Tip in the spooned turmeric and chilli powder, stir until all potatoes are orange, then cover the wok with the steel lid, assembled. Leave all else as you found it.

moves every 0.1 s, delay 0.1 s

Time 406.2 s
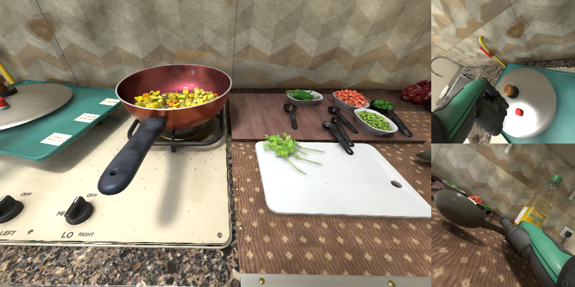C541 R655578326488580558505442581000t562598578i523546556m505544553r487542548l471541548e625553203 L370527349501600498571498429000t521456581i518452625m506456574r490460566l478462560e388527264 E500524

R500503500
R500504499
R500504499
R500504500
R501503500
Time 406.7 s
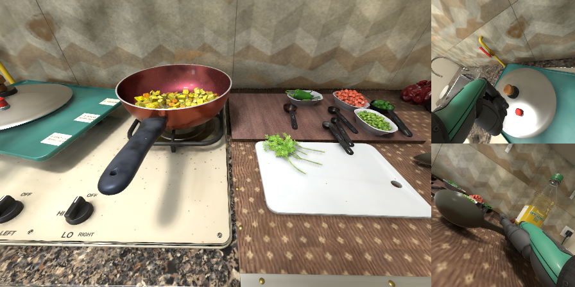C541 R655580326488580558505442581000t562598578i523546556m505544553r487542548l471541548e625554203 L370527349501600498571498429000t521456581i518452625m506456574r490460566l478462560e388527264 E500524

R501504500
R500504499
R500499500
hold
hold
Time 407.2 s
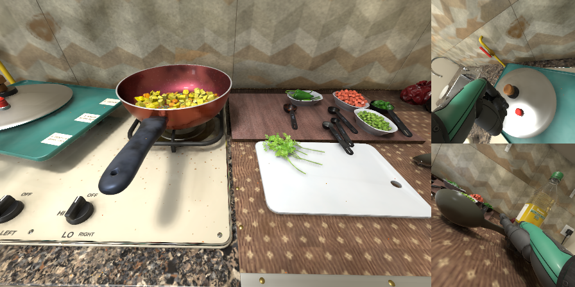C541 R655581326488580558505442581000t562598578i523546556m505544553r487542548l471541548e625554204 L370527349501600498571498429000t521456581i518452625m506456574r490460566l478462560e389527264 E500524

hold
hold
hold
hold
hold
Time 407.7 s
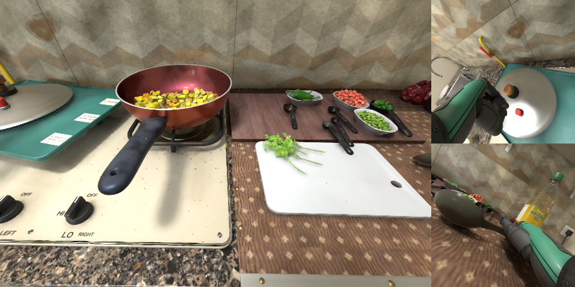C541 R655581326488580558505442581000t562598578i523546556m505544553r487542548l471541548e625554204 L370527349501600498571498429000t521456581i518452625m506456574r490460566l478462560e388527264 E500524

Ri500501497m500502497r500501498
R500500499i500499505m500499506r501498506l501499506
Ri499504528m500503531r501500530l501503524
Ri500529546m500526553r500521551l498522539
Ri501534538m500542548r499539548l496530534
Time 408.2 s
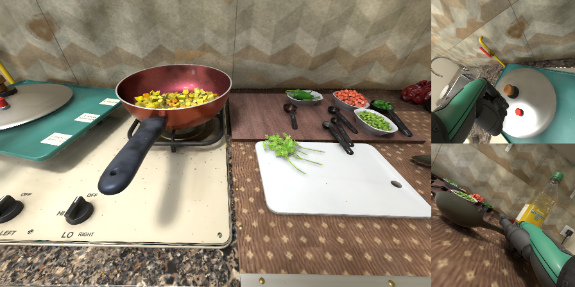C541 R655581326488580558505442581000t563596579i522544566m505542563r488538558l472539558e625554203 L370527349501600498571498429000t521456581i518452625m506456574r490460566l478462560e388527264 E500524

Ri501527518l496528518
Ri500512504m500517507r499518507l498517505
Ri500506501m500506501r500506501l499504500
R500500500l500498499
Rl500496499
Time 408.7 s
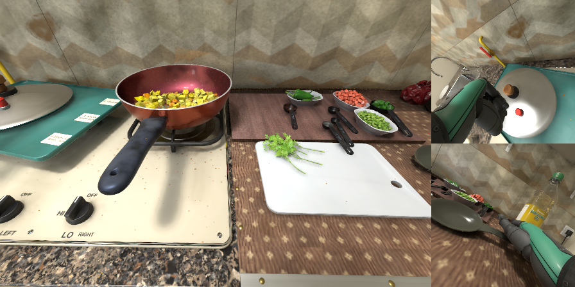C541 R655581326488580558505442581000t564596580i523579605m505583611r487577605l468573592e625554203 L370527349501600498571498429000t521456581i518452625m506456574r490460566l478462560e389527264 E500524

hold
hold
hold
hold
hold
